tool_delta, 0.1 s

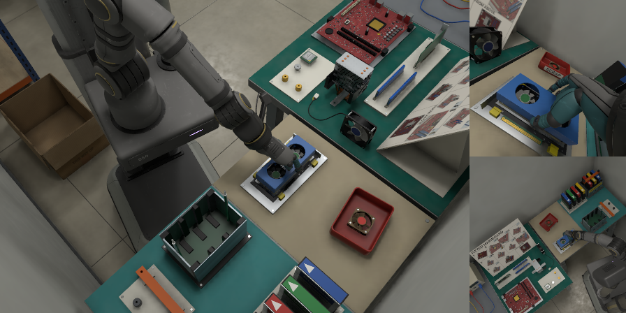R 96 863 475, 20 96 21, 71 0 -70, 37, tips 13 6 105, 13 72 105, 6 37 53. Base. Camera 924, -3 87 49, 100 3 0

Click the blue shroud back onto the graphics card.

R497501509500500500485t501522497i501479497m500500500 B500500500
